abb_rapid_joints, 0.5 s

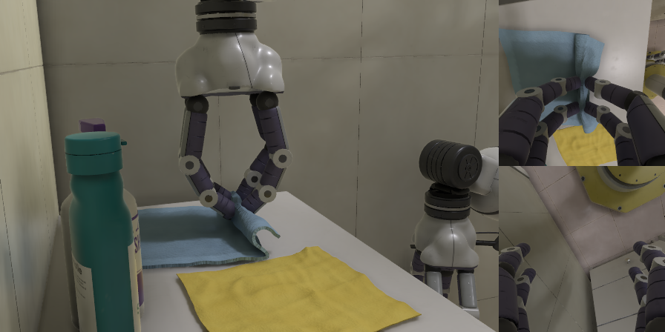R joints -4 19 -26 125 16 -112 -56, 397 -259 515, 0 0 -100, 0 100 0, 202, tips 29 -117 235, 29 116 235, -29 116 235, -29 -116 235. L joints 89 12 -89 76 -90 91 -98, 761 17 854, -2 0 -100, -95 -31 2, 2, tips 29 15 233, 29 -13 232, -29 -13 233, -29 15 233. Torso joints 581. Camera 625 716 1063, 16 -96 -22, -99 -16 -2
T_ROB_R: MoveAbsJ [-4.1,18.6,-25.7,124.7,15.9,-111.9,-56.0], vmax, fine, tool0;
T_ROB_R: g_MoveTo 201.7;
T_ROB_R: Set_thumb [29.5,-116.6,234.7];
T_ROB_R: Set_index [29.5,116.3,234.7];
T_ROB_R: Set_middle [-29.5,116.3,234.7];
T_ROB_R: Set_ring [-29.5,-116.3,234.7];
T_ROB_L: MoveAbsJ [89.0,11.7,-89.4,75.6,-90.0,90.5,-98.3], vmax, fine, tool0;
T_ROB_L: g_MoveTo 2.0;
T_ROB_L: Set_thumb [29.3,15.1,233.3];
T_ROB_L: Set_index [29.5,-12.5,232.4];
T_ROB_L: Set_middle [-29.5,-13.4,232.7];
T_ROB_L: Set_ring [-29.5,14.9,233.5];
Set_torso [581.5];

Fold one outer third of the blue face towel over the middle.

T_ROB_L: MoveAbsJ [88.2,12.0,-89.9,76.3,-91.0,89.4,-97.9], vmax, fine, tool0;
T_ROB_L: g_MoveTo 0.0;
T_ROB_L: Set_thumb [29.3,8.2,230.3];
T_ROB_L: Set_index [29.5,-4.1,229.1];
T_ROB_L: Set_middle [-29.5,-4.3,229.0];
T_ROB_L: Set_ring [-29.5,3.6,229.0];
